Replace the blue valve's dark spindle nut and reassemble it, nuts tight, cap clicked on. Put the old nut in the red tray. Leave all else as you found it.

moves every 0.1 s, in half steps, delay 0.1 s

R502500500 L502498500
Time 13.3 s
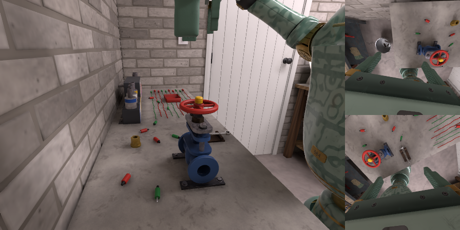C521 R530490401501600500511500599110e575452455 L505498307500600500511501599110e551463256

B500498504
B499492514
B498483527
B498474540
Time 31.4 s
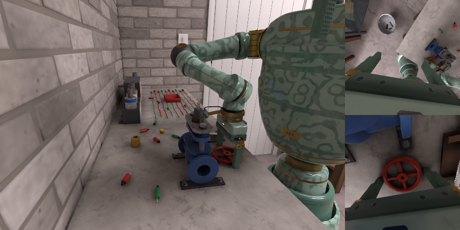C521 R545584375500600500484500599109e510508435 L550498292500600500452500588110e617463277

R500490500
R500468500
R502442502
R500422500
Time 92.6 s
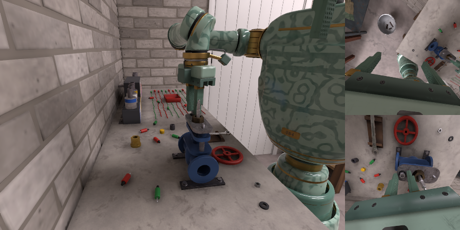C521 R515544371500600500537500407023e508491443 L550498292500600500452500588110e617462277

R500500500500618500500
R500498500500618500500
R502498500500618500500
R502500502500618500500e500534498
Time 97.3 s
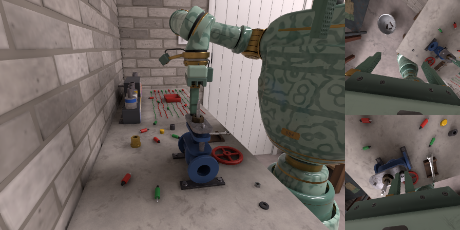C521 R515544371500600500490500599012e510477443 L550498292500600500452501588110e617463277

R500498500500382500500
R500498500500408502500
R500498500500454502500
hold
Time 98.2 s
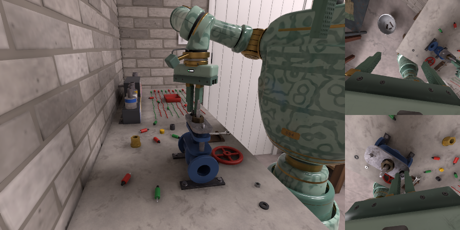C521 R515544371500600500417500556012e511475443 L550498292500600500452500588110e617463277

hold
hold
R502500500500522502500
R502500500500558500500
R500500502500584500500
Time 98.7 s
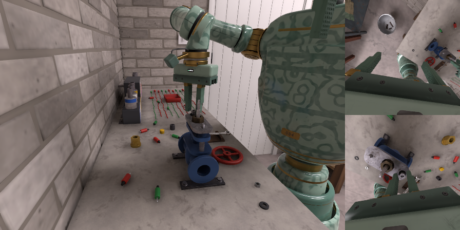C521 R515544371500600500421500561023e511475443 L550498292500600500452501588110e617463277

R500500502500592500500
R502498500500592500500
R502498500500592500500
R500500500498572500500
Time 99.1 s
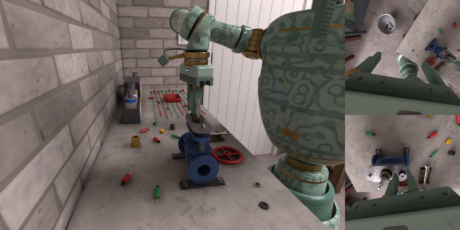C521 R515544371500600500475500597023e511477443 L550498292500600500452501588110e617463277

R500500500498534500500
R500500502500508500500
hold
hold
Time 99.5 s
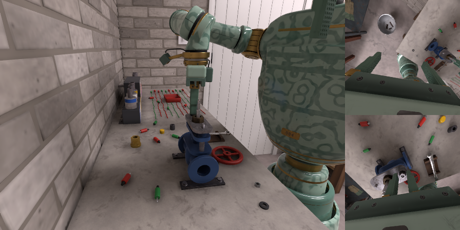C521 R515544372500600500508500600023e510478443 L550498292500600500452501588110e617463277

R502498500
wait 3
R500500502500500500477
hold
hold
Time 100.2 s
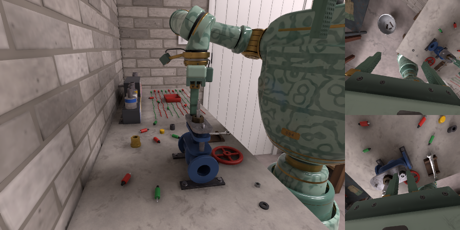C521 R515544371500600500508500600012e510478443 L550498292500600500452500588110e617463277

hold
R500498500500482500500
R500498500500450500500
R500498500500426500500
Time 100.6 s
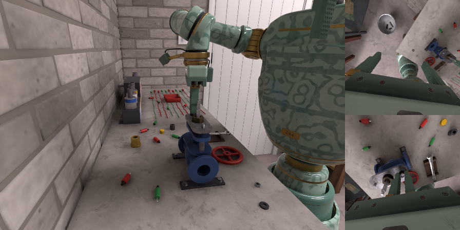C521 R515544371500600500497500600012e510478443 L550498292500600500452500588110e617463277

R500498500500418500500
R502496500500436500500
R502490500500470500500
R502490502
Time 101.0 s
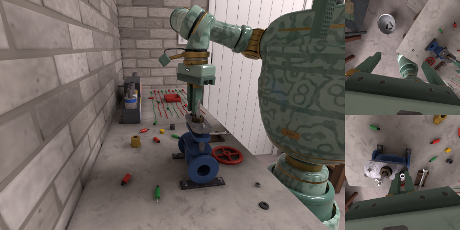C521 R515544371500600500449500586012e511476443 L550498292500600500452501588110e617463277

hold
R500498500
hold
hold
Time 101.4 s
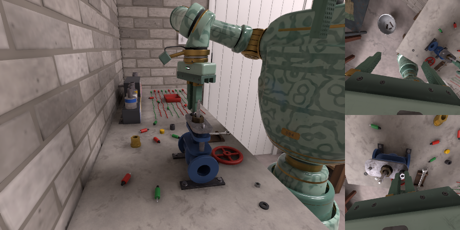C521 R515543371500600500449500586012e511475443 L550498292500600500452501588110e617463277

hold
R502488502
R504478499
R519472493500504500500
R538474484500510500500
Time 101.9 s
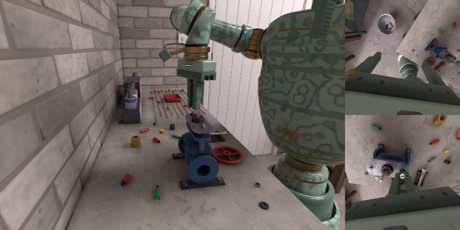C521 R516540371500600500449500586012e512473442 L550498292500600500452501588110e617463277

R563486472500518500500
R581502463500526500500
R591520460500530500500e505520437
R589536458500534500500
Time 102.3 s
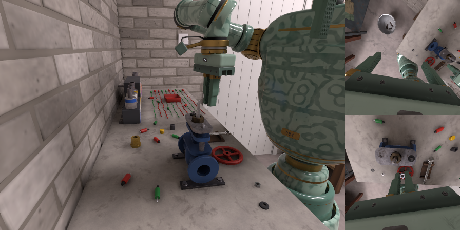C521 R528538366500600500460500592012e513472436 L550498292500600500452501588110e617463277

R579558464500536500500
R568576469498536500500
R553588476498534500500
R538596482498534500500
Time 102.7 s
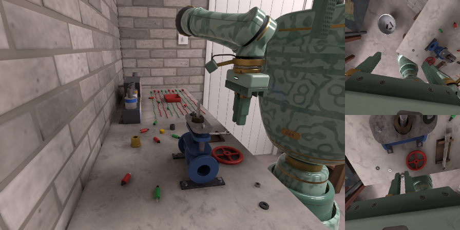C521 R547552357499600501489499599012e515484418 L550498292500600500452501588110e617463277

R525602488498532498500
R515604494498526498500
R508594497498518500500
R504578499498510502500
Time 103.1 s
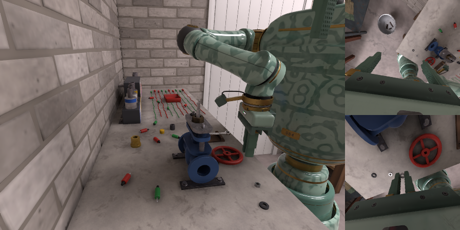C521 R552571355501600500509499600012e516496414 L550498292500600500452501588110e617463277

R502554500
R500532500500500500500
R500514500
hold
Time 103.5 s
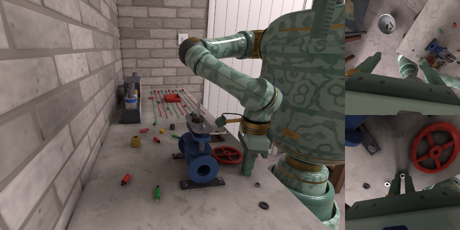C521 R553584354500600500513500599012e517504412 L550497292500600499452501588110e617463277

hold
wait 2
R498508502500500500511
hold
hold
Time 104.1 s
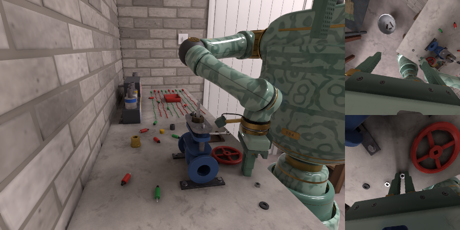C521 R553584354500600500513500599014e517504412 L550498292500600500452501588110e617463277

R500504500
R500502500
R500494500
R500482500e499496504
R500456502500504500500
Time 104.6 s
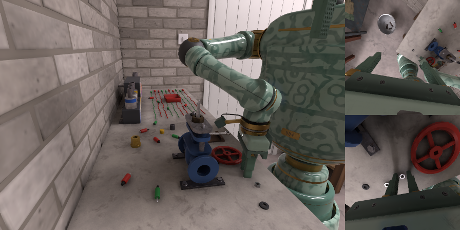C521 R552583354500600500513500599023e517503413 L550498292500600500452500588110e617463277

R500434502500512500500
R496416503500524500500
R491404505500534500500
R485400508500544500500
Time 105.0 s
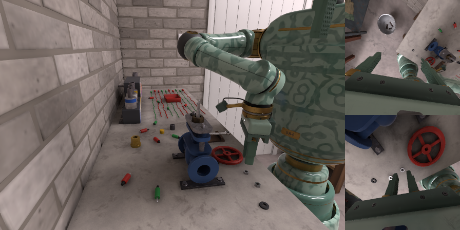C521 R552571355500600500523500597023e515497414 L550498292500600500452500588110e617463277

R480400513500554500500
R470404517500556500500
R459410520500556500500
R445422526500556500500
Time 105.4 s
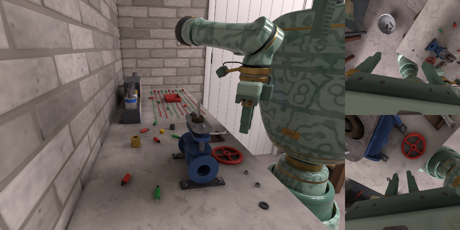C521 R547549357500600499557501582023e514485421 L550498292500600500452500588110e617463277

R432434533500556500500
R421452538500556500500
R415470541502556500500
R419488539500552500500
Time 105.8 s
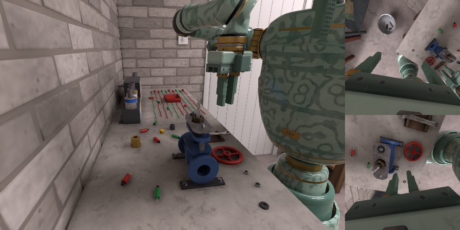C521 R530534365500600500589500546023e511478436 L550498292500600500452500588110e617463277

R428506533500544500500
R449530524500532500500e492526528
R472544514500520502500e492536513
R489540506500510502500
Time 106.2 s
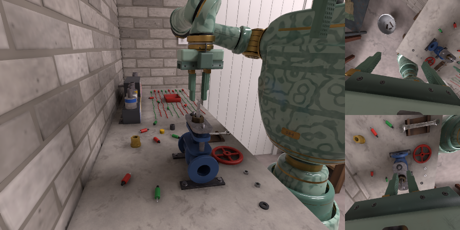C521 R517536371501600500598499520023e510481443 L550498292500600500452500588110e617463277

R498526500
R500512500
R502504500
hold
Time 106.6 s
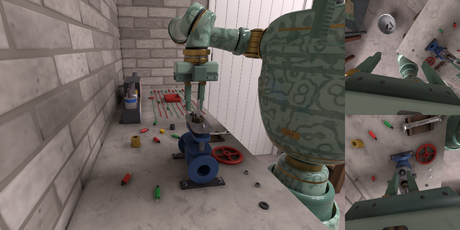C521 R515543371500600500599500516023e509485443 L550498292500600500452500588110e617463277

hold
hold
R500498502500500500509
hold
hold
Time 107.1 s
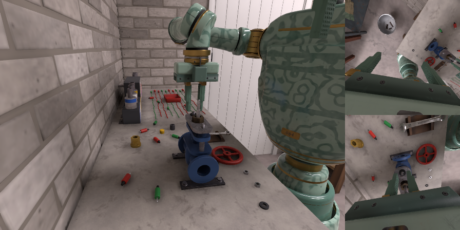C521 R515543372500600500599500516032e509485444 L550498292500600500452501588110e617463277

hold
R502504500
R502510500
R500516500
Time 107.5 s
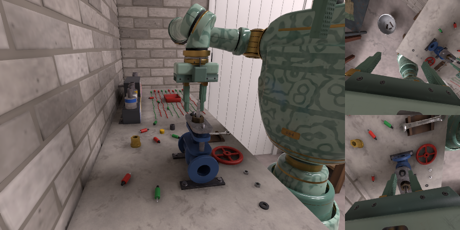C521 R515543371500600500599500516032e509485443 L550498292500600500452501588110e617463277

R500516500
R500510502
R502504502
hold
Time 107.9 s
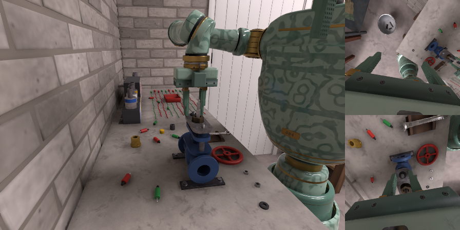C521 R515546372500600500599500516032e509487443 L550498292500600500452501588110e617463277

hold
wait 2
R500498500500500500477
hold
hold
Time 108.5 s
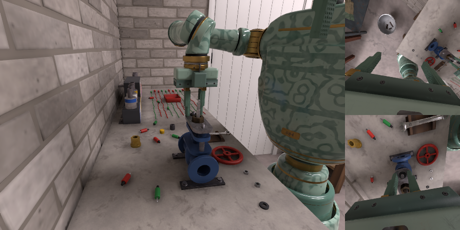C521 R515546371500600500599500516019e509487443 L550498292500600500452501588110e617463277

hold
R502494502
R502484502
R501474508
R503468520
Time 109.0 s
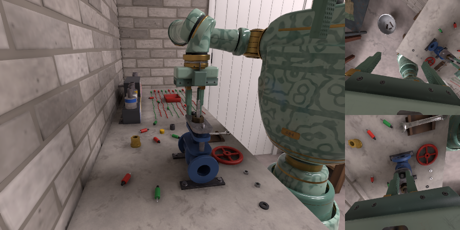C521 R515545372500600500599500516018e509486443 L550498292500600500452501588110e617463277

R505472544
R507482572
R510496592
R511506601
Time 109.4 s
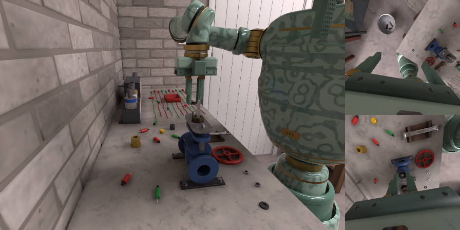C521 R516539381500600500599501516018e509484453 L550498292500600500452500588110e617463277

R512518603
R512528603
R511544597
R509558588
